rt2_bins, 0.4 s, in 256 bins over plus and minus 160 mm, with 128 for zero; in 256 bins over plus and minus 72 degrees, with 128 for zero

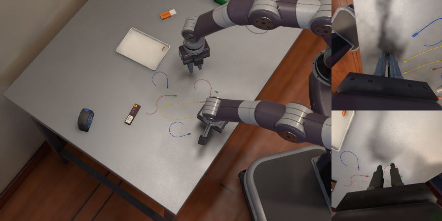R 428 -404 68, -6 7 -100, -99 -10 5, 23. L 420 -197 15, -10 -15 -98, 66 -75 5, 13. Camera 726 368 1590, -9 -38 -92, -97 24 0

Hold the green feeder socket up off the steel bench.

0 85 183 117 139 126 175 193 128 128 128 128 128 128 221
